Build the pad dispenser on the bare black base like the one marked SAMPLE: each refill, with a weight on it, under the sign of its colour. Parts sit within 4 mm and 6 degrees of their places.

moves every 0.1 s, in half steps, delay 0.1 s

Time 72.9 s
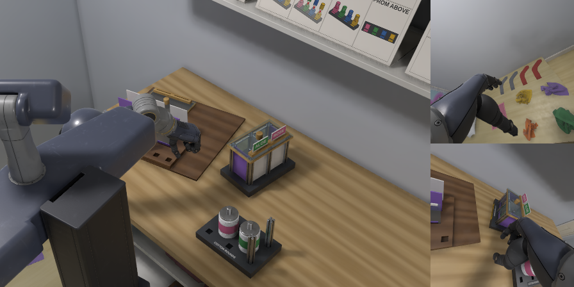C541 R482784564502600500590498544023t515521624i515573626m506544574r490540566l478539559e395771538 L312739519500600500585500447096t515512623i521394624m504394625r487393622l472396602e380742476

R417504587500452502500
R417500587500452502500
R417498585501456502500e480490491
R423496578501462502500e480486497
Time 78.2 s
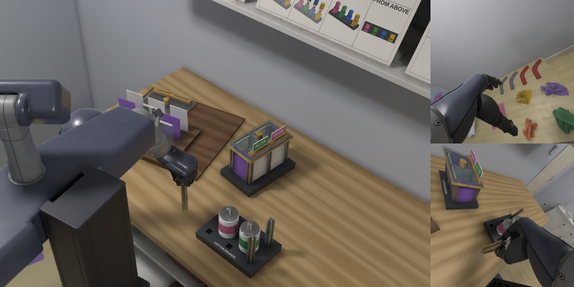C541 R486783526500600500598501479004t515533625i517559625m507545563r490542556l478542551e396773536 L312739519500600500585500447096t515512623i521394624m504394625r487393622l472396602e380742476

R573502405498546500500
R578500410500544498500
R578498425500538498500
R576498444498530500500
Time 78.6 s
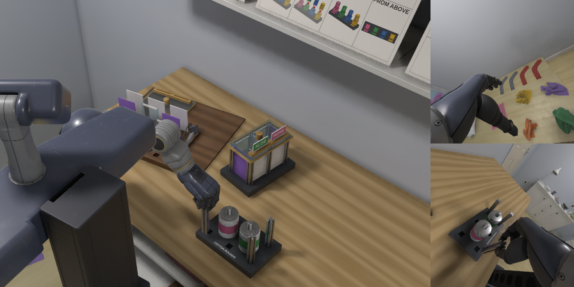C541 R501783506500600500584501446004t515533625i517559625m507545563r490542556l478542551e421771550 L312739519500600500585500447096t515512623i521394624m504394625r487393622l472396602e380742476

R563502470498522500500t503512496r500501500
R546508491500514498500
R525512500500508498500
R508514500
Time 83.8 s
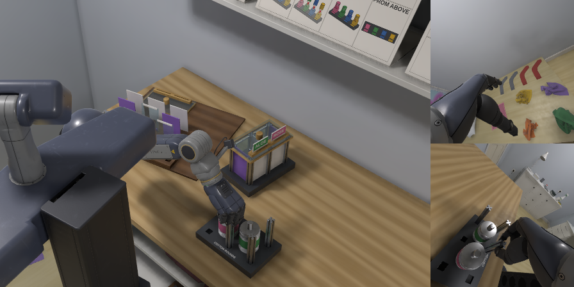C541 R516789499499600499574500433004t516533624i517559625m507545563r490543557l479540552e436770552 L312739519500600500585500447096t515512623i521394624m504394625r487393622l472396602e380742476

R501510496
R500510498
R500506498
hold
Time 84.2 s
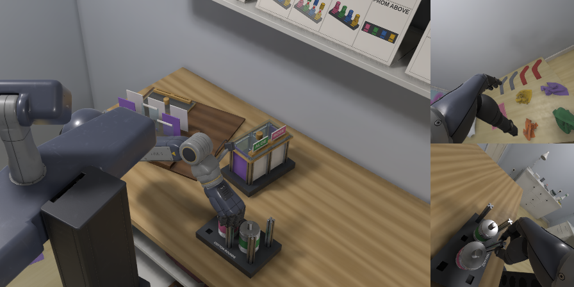C541 R516791499499600498574500433004t516533624i517559625m507545563r490543557l479540552e435771551 L312739519500600500585500447096t515512623i521394624m504394625r487393622l472396602e380742476

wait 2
R501500496t501506498i501494498l500499501
R501502496t501500500i500499500l500500501
Rt500499500i500502500l500501500
R500496498t500498500i500503500l500501500
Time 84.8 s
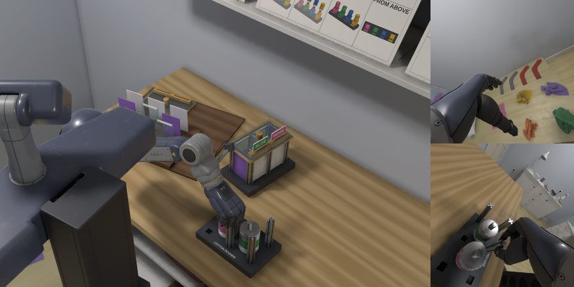C541 R516792499499600498574500432005t517532624i517559626m507545563r490543556l479540553e435772551 L312739519500600500585500447096t515512623i521394624m504394625r487393622l472396602e380742476

R500482498t500497500i500504500
R499466498t499492500i499508500m500500502r500499502l500500501
R495452505500498500500t499490500i499511500m500499505r500500504l500499504
R488444516500492500500m500500506r500499504l500499503
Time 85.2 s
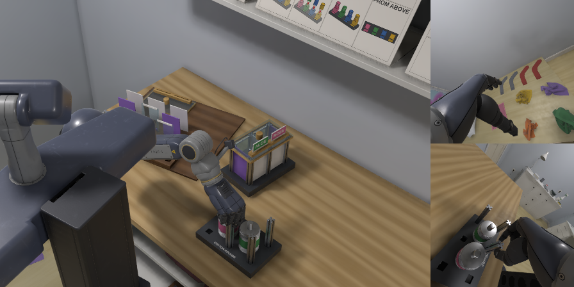C541 R516788499499600498574500432011t516528624i516564626m507545563r490543557l478541552e436770552 L312739519500600500585500447096t515512623i521394624m504394625r487393622l472396602e380742476

R471448540500482500500t499496500i499505500m500500506
R453460567500474500500m500500506r500497504l500500502
R440478584500466500500m500499505r500498504
R432492592502460500500m500500502r500499505e391512475
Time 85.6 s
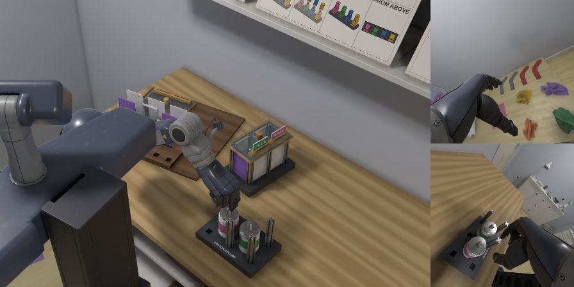C541 R510778508499600498581500442023t515521624i515573626m507545571r490541561l478539556e430767554 L312739518500600500585500447096t515512623i521394624m504394625r487393622l472396602e380742476

R431502594502456500500m500499501r500500502l501500502e388516460
R432508592502452500500r500500502
R430514590501450502500
R430514590501448502500m500500501l500500501
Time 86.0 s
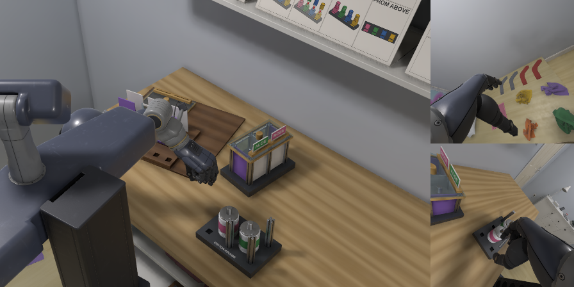C541 R495778529500600498596499471023t515520624i515573626m507543574r490540566l479539558e407771545 L312739519500600500585500447096t515512623i521394624m504394625r487393622l472396602e380742476

R430514592502446500500
R430514592502446500500
R430514592502446500500
R430512592501446502500
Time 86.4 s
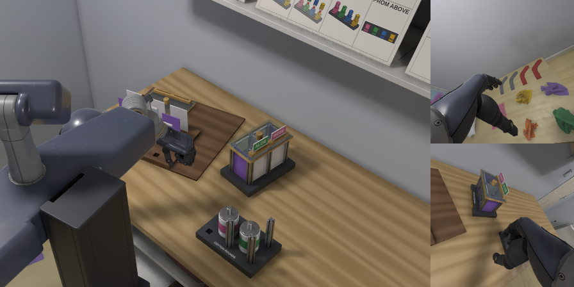C541 R479781550501600499599499511023t515520624i515573626m507543574r490540566l479539559e393776530 L312739519500600500585500447096t515512623i521394624m504394625r487393622l472396602e380742476

R430508592501446502500e476500471
R430506592502446500500e482496481
R429504594502448500500e488496491
R430502592502450500500e492492500
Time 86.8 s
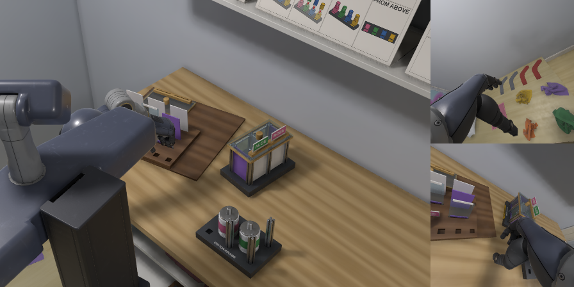C541 R463783570501600499587500550023t515520624i515573626m507543574r490540566l479539559e388777523 L312739519500600500585500447096t515512623i521394624m504394625r487393622l472396602e380742476

R432500592502454500500
R434500591502456500500
R440500584501462502500
R447498573501470502500
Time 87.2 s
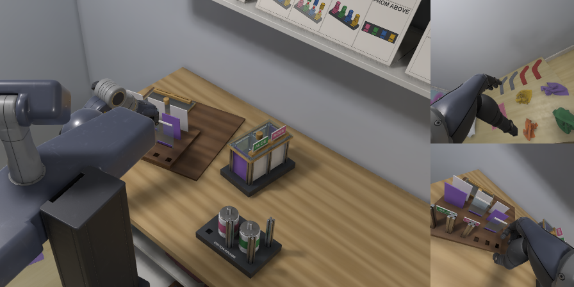C541 R448784591501600499564500577023t515520624i515573626m507543574r490540566l479539559e387774524 L312739519500600500585500447096t515512623i521394624m504394625r487393622l472396602e380742476

R459500556502480500500
R470502540502486500500
R481504526502490500500
R490506514
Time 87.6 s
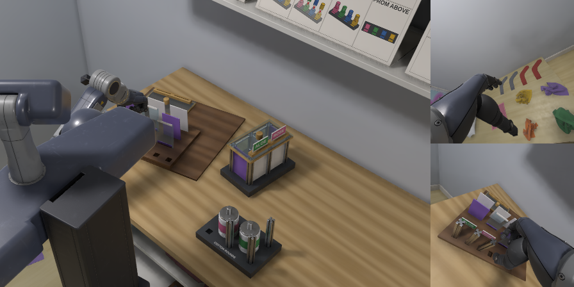C541 R438785604500600500549500587023t515520624i515573626m507543574r490540566l479539559e387772528 L312739519500600500585500447096t515512623i521394624m504394625r487393622l472396602e380742476

R497504503
hold
hold
hold
hold
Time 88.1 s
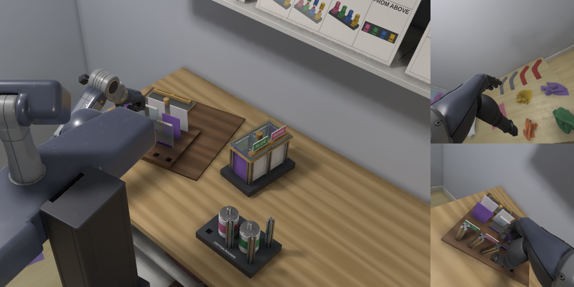C541 R436786607500600500547500588023t515520624i515573626m507543574r490540566l479539559e387772528 L312739519500600500585500447096t515512623i521394624m504394625r487393622l472396602e380742476

R501498496500498500500
hold
hold
hold
R500508498500502500500t500505500i500494500
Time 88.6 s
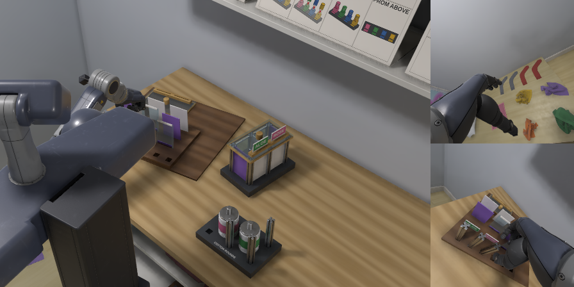C541 R436786606500600500547500589023t515520624i515573626m507543574r490540566l479539559e387772528 L312739519500600500585500447096t515512623i521394624m504394625r487393622l472396602e380742476

R500520498
R501528496t500505500i500494500e501510486
R501530496t500505500i500494500e502510484
R501520496t500504500i500494500
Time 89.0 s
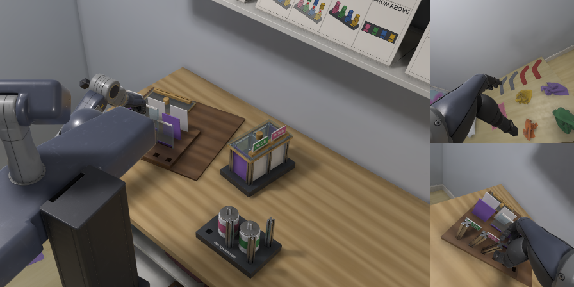C541 R436791606500600500547500588015t515526624i515567626m507543574r490540566l479539559e387774526 L312739519500600500585500447096t515512623i521394624m504394625r487393622l472396602e380742476

R501510496t500504500i501493500
R500502498t500504500i501493500
Rt500505500i501493500
Rt500505500i501493500
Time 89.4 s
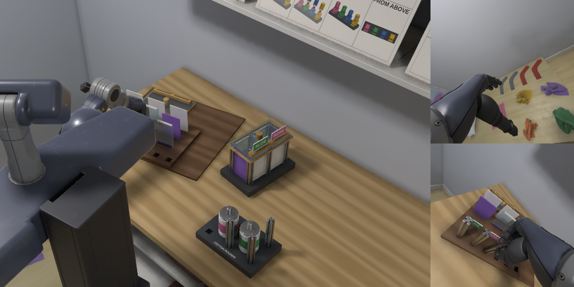C541 R436793606500600500547500588006t515530625i516559626m507543574r490540566l479539559e388775524 L312739519500600500585500447096t515512623i521394624m504394625r487393622l472396602e380742476

Rt500504499i500495498m500500499r500500499
Rt500508497i501491496m500500497r500500498l500500498
Rt501513495i502487494r500500497
Rt501514496m500500497r500500497l501500497
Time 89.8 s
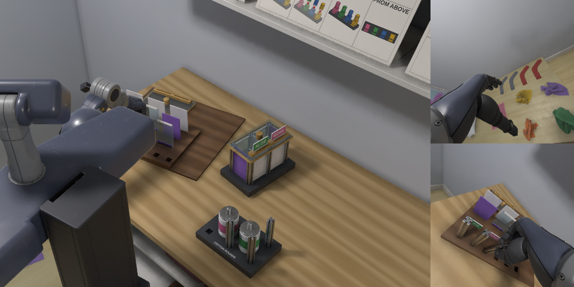C541 R436793606500600500547500588004t515531624i516557626m507544573r490540565l478539558e388775524 L312739519500600500585500447096t515512623i521394624m504394625r487393622l472396602e380742476

Ri502487495m500500497r500500497
R501494496m500500497r500500497l501501498
R501480496t502514496m500500497r500500497l500500498
R503460497
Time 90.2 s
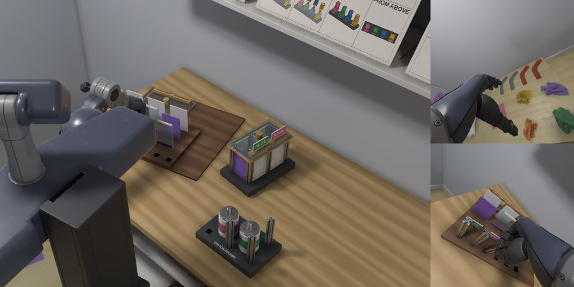C541 R436792606500600500547500588004t515531624i516557625m507544569r490540562l479540555e388775524 L312739519500600500585500447096t515512623i521394624m504394625r487393622l472396602e380742476

R506436493500506500500m500500497r500500497l500500498
R512420484500512500500
R531426466500518500500m500500497r500501497l500501498
R552442447500524500500
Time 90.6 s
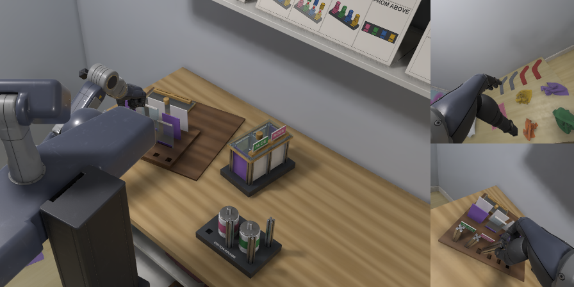C541 R438779604500600500552500585004t515531624i516557625m507544566r491540559l479540553e386769530 L312739519500600500585500447096t515512623i521394624m504394625r487393622l472396602e380742476

R573464431500534500500m500501497l500501498e502486517
R587486423500540500500r499501499e509496515
R594502420500544500500e517506515
R596510421500548500500
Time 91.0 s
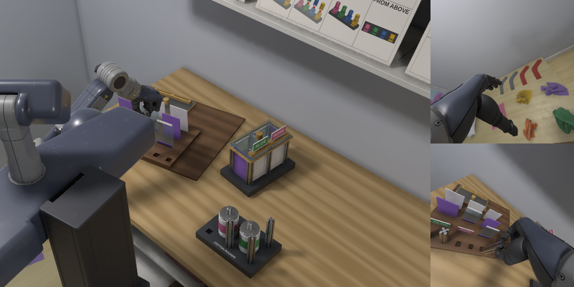C541 R452773592500600500570500571004t515531624i516557625m507545563r490541557l478541551e386766534 L312739518500600500585500447096t515512623i521394624m504394625r487393622l472396602e380742476

R595514423500552500500r500502499l500501500
R595516423500552500500
R596516421498554500500
R596516421498554500500
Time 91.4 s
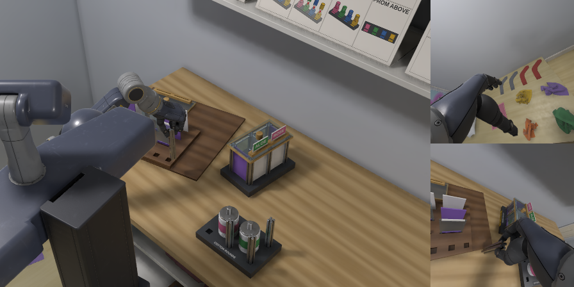C541 R476776573500600500593500536004t515531624i516557625m507545563r490543556l478542551e393768538 L312739519500600500585500447096t515512623i521394624m504394625r487393622l472396602e380742476

R593516422500554500500
R592516420500554498500e550494533
R592514418500554498500
R590514417500554500500
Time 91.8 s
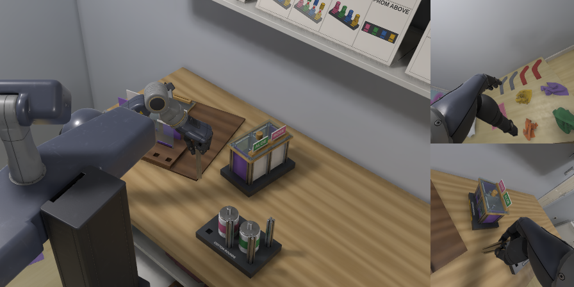C541 R496780556500600500600500495004t515531624i516557625m507545563r490543556l478542551e403768546 L312739519500600500585500447096t515512623i521394624m504394625r487393622l472396602e380742476

R589512415498552500500
R588510412498550500500
R583506407500546498500
R577504406500542498500
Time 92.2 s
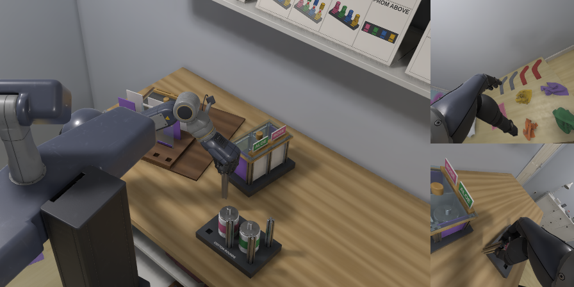C541 R516783538499600500590501457004t515531624i516557625m507545563r490543556l478542551e421766554 L312739519500600500585500447096t515512623i521394624m504394625r487393622l472396602e380742476

R564502407500536498500e580484511
R548500413500530500500e568484507
R530502427498522500500e549494500
R515506446498516500500
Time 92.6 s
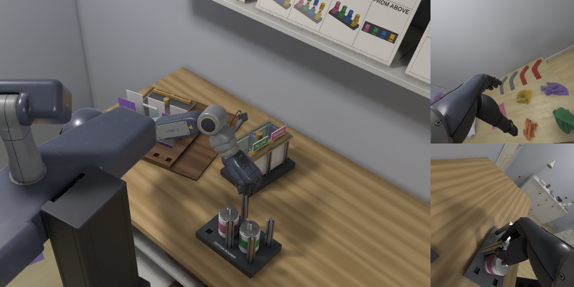C541 R529784519499600500577501436004t515531624i516557625m507545563r490543556l478542551e439762557 L312739518500600500585500447096t515512623i521394624m504394625r487393622l472396602e380741476

R504512468
R499514487500502498500
R499510496
hold
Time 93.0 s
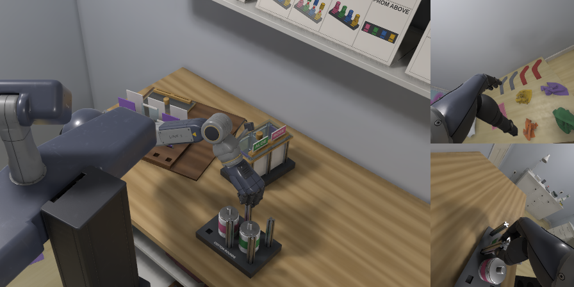C541 R530786514500600500573500432004t515531624i516557625m507545563r490543556l478542551e442764556 L312739519500600500585500447096t515512623i521394624m504394625r487393622l472396602e380742476

hold
hold
hold
hold
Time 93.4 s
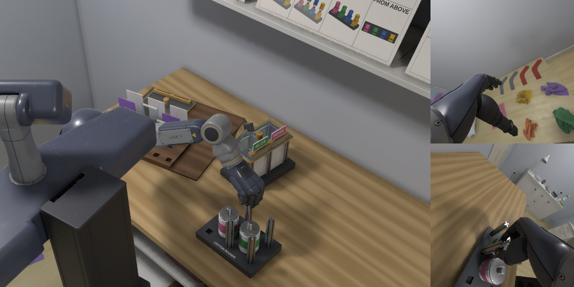C541 R530786514500600500573500432004t515531624i516557625m507545563r490543556l478542551e442764555 L312739519500600500585500447096t515512623i521394624m504394625r487393622l472396602e380742476

R500500498
hold
R500500498
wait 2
Rt502514496i502488496l501499501
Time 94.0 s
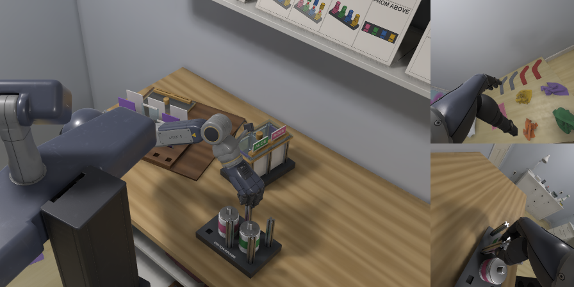C541 R530787514500600500573500432004t515531624i516557625m507545563r490543556l478542551e442764555 L312739519500600500585500447096t515512623i521394624m504394625r487393622l472396602e380742476

hold
hold
Rl501499501
Rt502513496i502487495
hold
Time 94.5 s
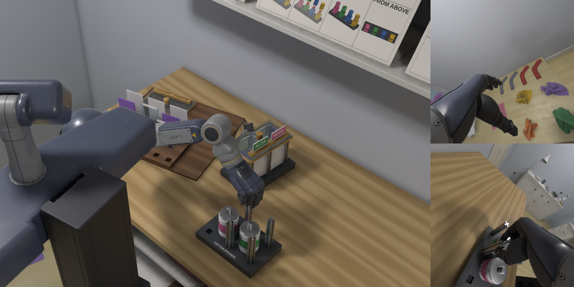C541 R530787514500600500573500432004t515532624i516558626m507545563r490543556l479541552e442764555 L312739519500600500585500447096t515512623i521394624m504394625r487393622l472396602e380742476

hold
hold
hold
R501502496500504502500
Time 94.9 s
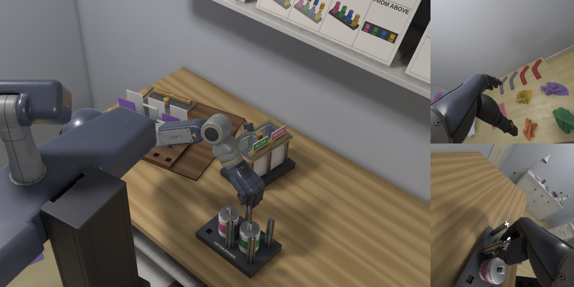C541 R530787514500600500573500432004t515532624i516557626m507545563r490543556l479540552e442764555 L312739519500600500585500447096t515512623i521394624m504394625r487393622l472396602e380742476

R501504496500506502500
R501502496
hold
hold
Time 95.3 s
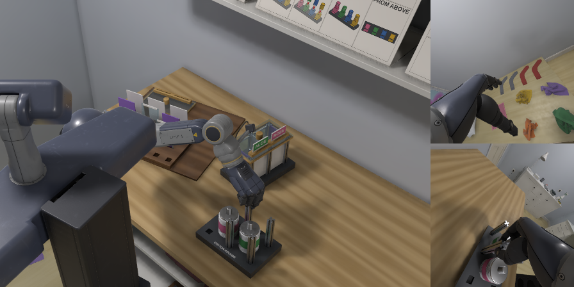C541 R530787514499600499571500430004t515532624i516557626m507545563r490543556l479540552e442764555 L312739519500600500585500447096t515512623i521394624m504394625r487393622l472396602e380742476

hold
hold
hold
R500500498
hold
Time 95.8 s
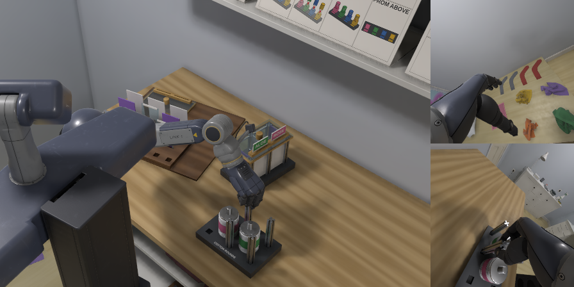C541 R530787514499600499571500430004t515532624i516557626m507545563r490543556l479540552e442764555 L312739519500600500585500447096t515512623i521394624m504394625r487393622l472396602e380742476

R500504500
R500506498
R500508498
R500508498
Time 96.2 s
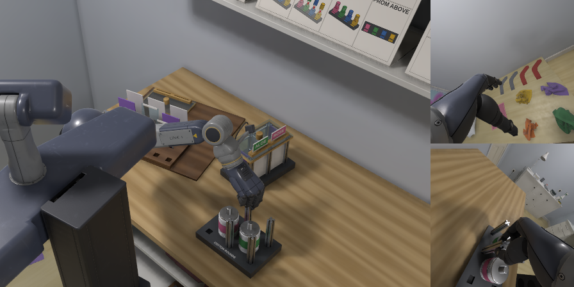C541 R530788514499600499571500430004t516532624i516557626m507545563r490543556l479540552e442765555 L312739519500600500585500447096t515512623i521394624m504394625r487393622l472396602e380742476

R499510498
R499510498
R501508496
R500508498
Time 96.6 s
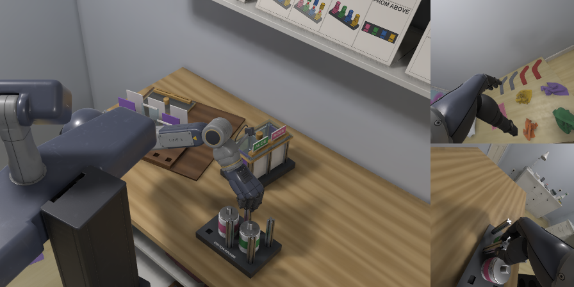C541 R529790514500600499571500430004t515532624i516557626m507545563r490543556l479540552e441766554 L312739519500600500585500447096t515512623i521394624m504394625r487393622l472396602e380742476

R500506498
hold
R501500496
hold
hold
